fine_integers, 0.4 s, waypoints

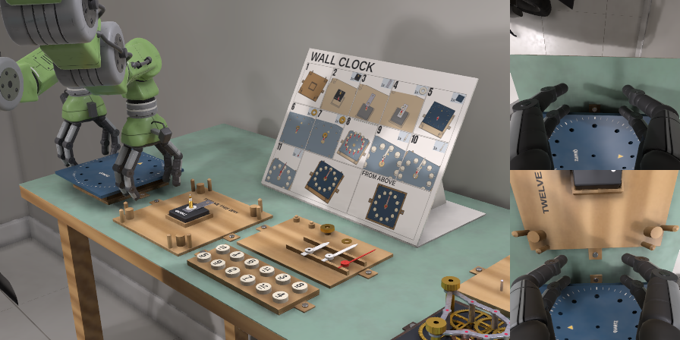R 449 185 29, 0 0 -100, -100 1 0, 80, tips 18 -48 147, 18 47 146, -18 48 147, -18 -48 147. L 448 433 32, 0 1 -100, 100 0 0, 80, tips 18 48 147, 18 -48 147, -18 -48 147, -18 48 147. Base. Camera -297 -1075 588, 59 73 -35, 76 -64 -6
44934,18482,2929,22134,-22256,65,7961,1834,-4833,14675,1842,4728,14642,-1842,4799,14679,-1842,-4827,14678,44754,43317,3228,-22160,-22160,-137,7972,1842,4776,14656,1842,-4796,14675,-1842,-4795,14675,-1842,4757,14681,0,0,0

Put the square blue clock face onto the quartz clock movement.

45002,18101,5149,22172,-22286,25,7986,1837,-4741,14628,1842,4761,14713,-1842,4794,14687,-1842,-4815,14687,44717,41962,5183,-22182,-22224,-12,8010,1842,4784,14653,1842,-4830,14674,-1842,-4830,14674,-1842,4783,14678,14,-10,0
